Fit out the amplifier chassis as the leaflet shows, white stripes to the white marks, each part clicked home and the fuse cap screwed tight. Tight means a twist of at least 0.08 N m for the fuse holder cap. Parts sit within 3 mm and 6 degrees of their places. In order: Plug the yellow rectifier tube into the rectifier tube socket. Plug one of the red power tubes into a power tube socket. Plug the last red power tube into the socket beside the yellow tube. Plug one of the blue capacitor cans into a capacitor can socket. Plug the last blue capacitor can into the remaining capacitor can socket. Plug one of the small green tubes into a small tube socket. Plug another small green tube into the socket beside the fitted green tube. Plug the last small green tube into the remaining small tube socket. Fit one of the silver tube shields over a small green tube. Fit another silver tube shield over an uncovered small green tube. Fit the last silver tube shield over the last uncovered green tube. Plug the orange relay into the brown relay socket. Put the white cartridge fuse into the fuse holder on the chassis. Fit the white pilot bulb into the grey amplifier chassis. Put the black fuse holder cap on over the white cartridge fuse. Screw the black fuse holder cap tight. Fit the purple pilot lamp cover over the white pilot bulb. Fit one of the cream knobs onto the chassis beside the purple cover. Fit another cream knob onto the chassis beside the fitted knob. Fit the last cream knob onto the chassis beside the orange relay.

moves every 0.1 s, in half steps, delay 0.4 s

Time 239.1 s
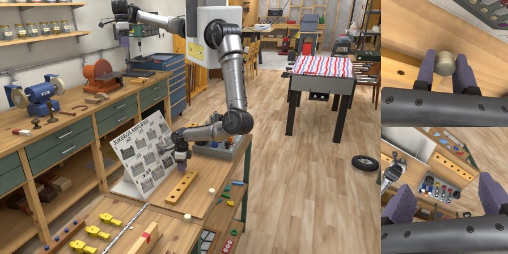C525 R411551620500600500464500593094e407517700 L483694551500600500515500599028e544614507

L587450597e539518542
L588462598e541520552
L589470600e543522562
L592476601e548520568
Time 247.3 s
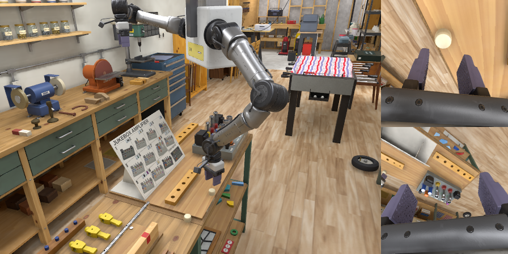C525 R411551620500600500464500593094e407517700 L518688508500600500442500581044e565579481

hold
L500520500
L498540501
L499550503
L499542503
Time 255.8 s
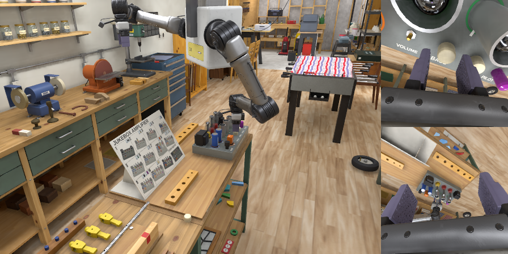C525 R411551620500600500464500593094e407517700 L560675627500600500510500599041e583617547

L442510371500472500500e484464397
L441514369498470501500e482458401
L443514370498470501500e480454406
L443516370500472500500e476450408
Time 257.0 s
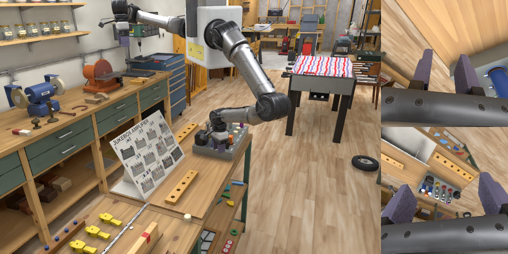C525 R411551620500600500464500593094e407517700 L528674553500600500454501589035e573593495

L444516372498472501500
L442516371498472501500
L444516372501472502500
L444520372500472500500
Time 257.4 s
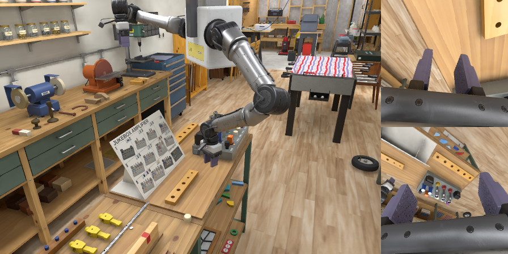C525 R411551620500600500464500593094e407517700 L516677527501600500437500578035e568584485

L445526373498472501500
L447536382498472501500
L453544392500474500500
L465550417500478500500
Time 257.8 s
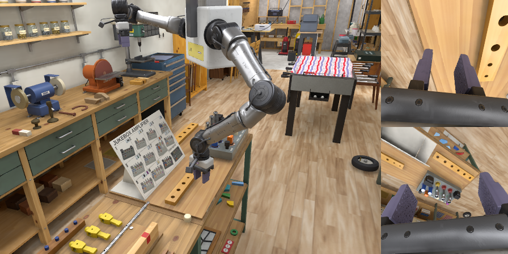C525 R411551620500600500464500593094e407517700 L505681500500600500423500563035e563580481

L479546453498486501500
L492534482498492501500e474524512
L498516496
L500504500
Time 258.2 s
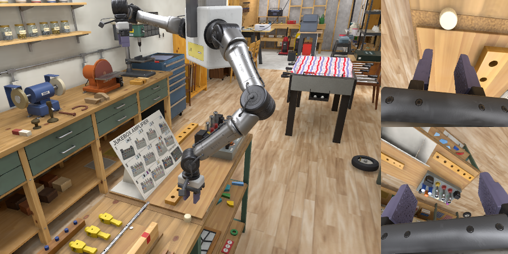C525 R411551620500600500464500593094e407517700 L494687475500600500412500547035e554587482

hold
hold
hold
L496518495499500498505
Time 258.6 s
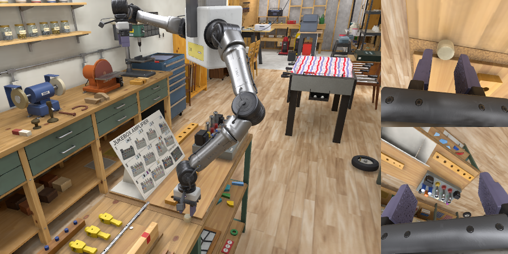C525 R411551620500600500464500593094e407517700 L491694468500600500408500540035e548592485

L491536491
L491548495
L497542497498500501500
L502528499
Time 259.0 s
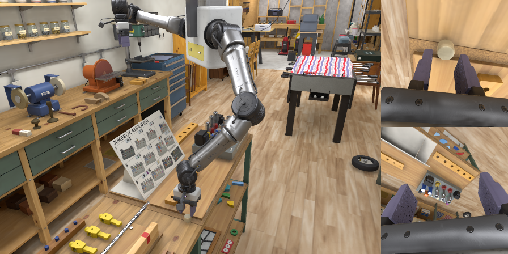C525 R411551620500600500464500593094e407517700 L491694468500600500408500540035e548592485

hold
hold
L499498498500500500460
hold
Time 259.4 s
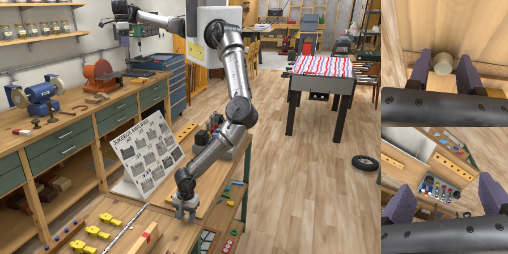C525 R411551620500600500464500593094e407517700 L490703467500600499408501540040e543598489

L500500500
hold
hold
hold
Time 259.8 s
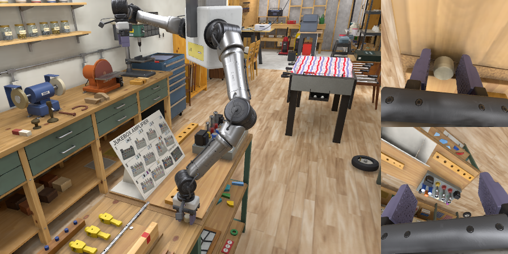C525 R411551620500600500464500593094e407517700 L490704467500600499408501540040e542599490

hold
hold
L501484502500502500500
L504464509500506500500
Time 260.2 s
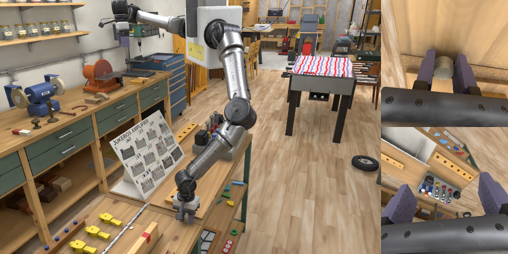C525 R411551620500600500464500593094e407517700 L490704467500600499408501540029e542599490

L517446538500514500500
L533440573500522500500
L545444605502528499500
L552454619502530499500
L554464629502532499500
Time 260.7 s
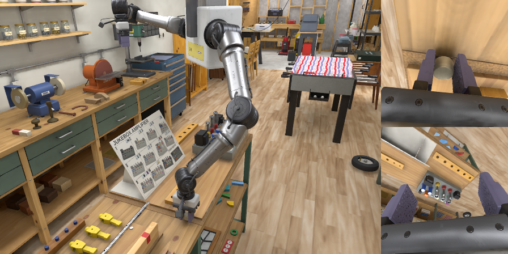C525 R411551620500600500464500593094e407517700 L490700468500600499409501542029e545597488

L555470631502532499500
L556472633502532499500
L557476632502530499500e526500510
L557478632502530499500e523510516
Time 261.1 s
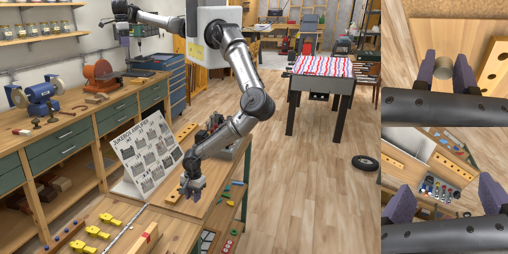C525 R411551619500600500464500593094e407517700 L498689487500600499418501558029e557587483

L555476631500532500500e523520522
L555476631500532500500
L557476630502530499500
L554476629502530499500
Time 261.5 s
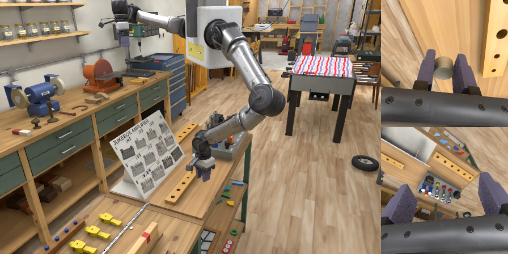C525 R411551620500600500464500593094e407517700 L510683514500600499433501574028e565584484

L554476629500532500500
L555476631500532500500
L557476632500530500500
L556476628499530498500e519554575
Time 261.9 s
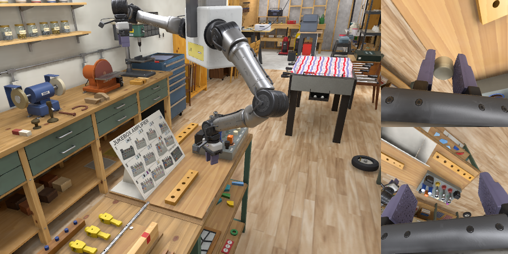C525 R411551620500600500464500593094e407517700 L521678541500600499451500587028e570590490

L554476629501530497500e515554581
L554480629502532499500e516550589
L557486632502532499500e518548599
L557496632500530500500e514544603
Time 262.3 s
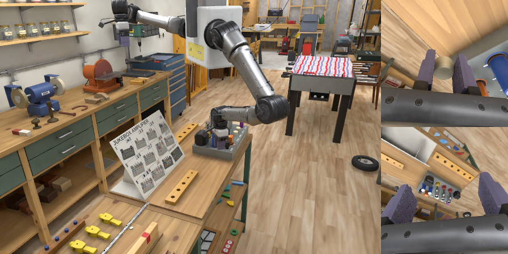C525 R411551620500600500464500593094e407517700 L532673567500600499472500596028e575600503

L552508626500530500500e507538602
L543532599502528499500e495530581
L528554566502522499500e488522556
L514558531e485516529
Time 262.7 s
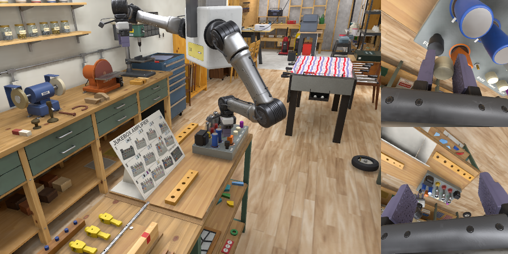C525 R411551620500600500464500593094e407517700 L544668594500600500494500600028e579611521

L505546511500504500500
L499526498
hold
hold
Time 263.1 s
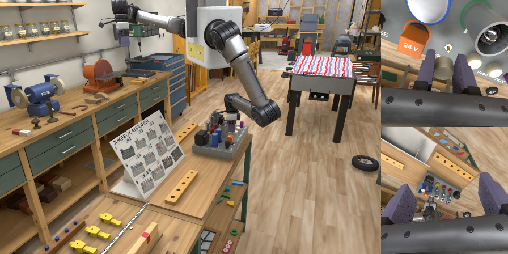C525 R411551620500600500464500593094e407517700 L553674615500600500514500599028e578617538

L502500499
hold
hold
L500502500
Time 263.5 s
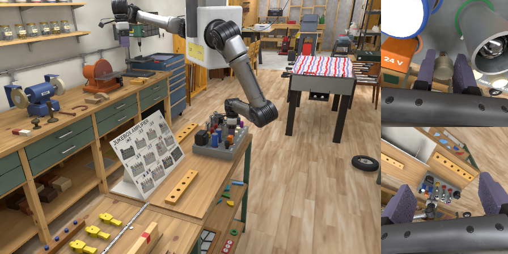C525 R411551620500600500464500593094e407517700 L553681617500600500515500599028e577619540

L500506500
L500508500
L500510500
L500512500
L500514500
L500516500
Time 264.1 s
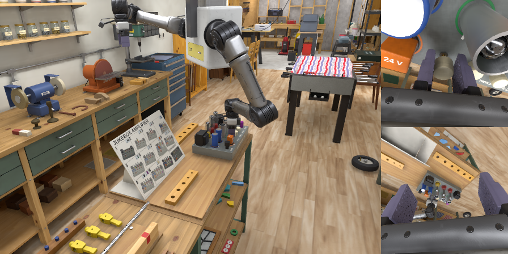C525 R411551620500600500464500593094e407517700 L553681617500600500515500599028e577619540

L500516500
L500516500
L500516500
L500520500
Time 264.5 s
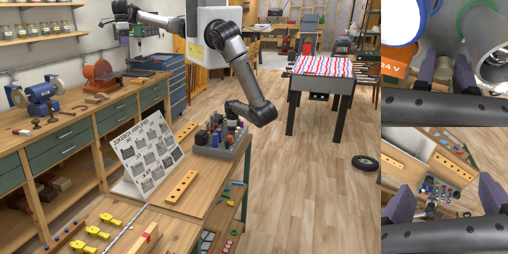C525 R411551620500600500464500593094e407517700 L553684617500600500515500599028e576619540

L502520499
L502520499
hold
L502510499
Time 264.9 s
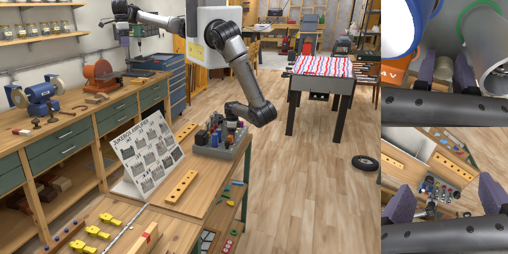C525 R411551619500600500464500593094e407517700 L553685617500600500515500599028e576619541

L502502499500500500500
L502500499
hold
hold
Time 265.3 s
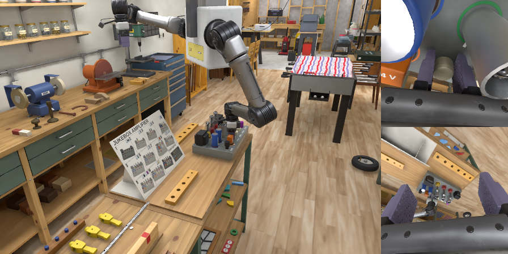C525 R411551619500600500464500593094e407517700 L553686617500600500515500599028e576619541

hold
L502498499
L500494500
hold
hold
L500494500500500500514
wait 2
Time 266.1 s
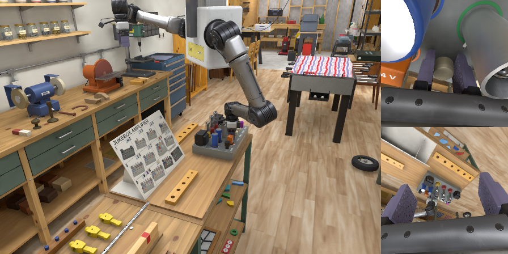C525 R411551620500600500464500593094e407517700 L553686617500600500515500599028e576619541

hold
hold
hold
L502498499
L500488500
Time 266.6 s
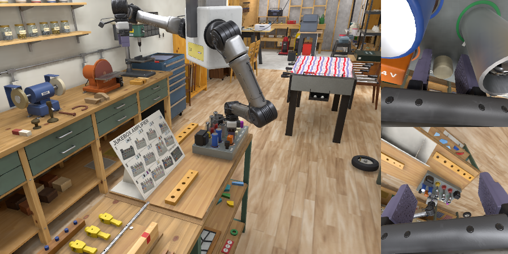C525 R411551620500600500464500593094e407517700 L553685617500600500515500599042e576619541

L500472500
L500448500e506494493
L500428500500500500540
L498404501500500500540
L500388500500500500540
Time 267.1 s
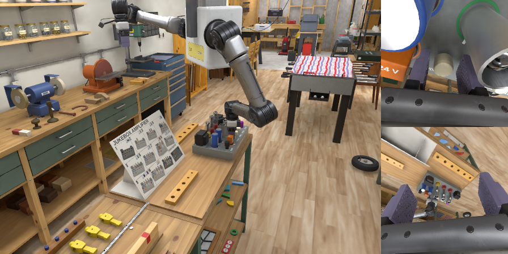C525 R411551620500600500464500593094e407517700 L553683617500600500515500599042e577619541

L500384500500500500540e521490508
L500396500498500501540e515496513
L498422501498500501540
L501450502500500500536
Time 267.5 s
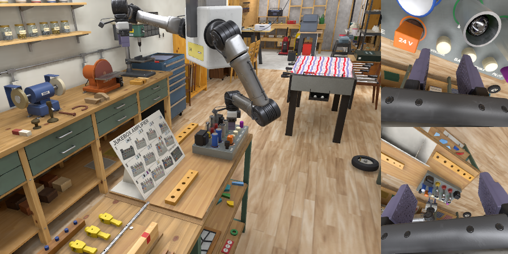C525 R411551620500600500464500593094e407517700 L553667617500600500515500599042e579617539

L500478500
hold
hold
L500500500
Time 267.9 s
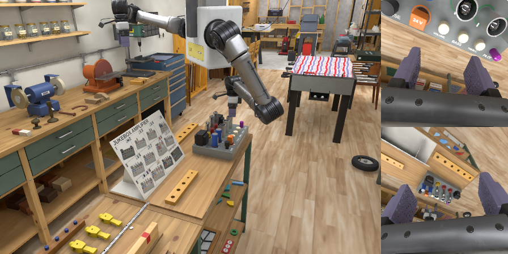C525 R411551620500600500464500593094e407517700 L553647617500600500515500599071e583615542

hold
hold
hold
hold
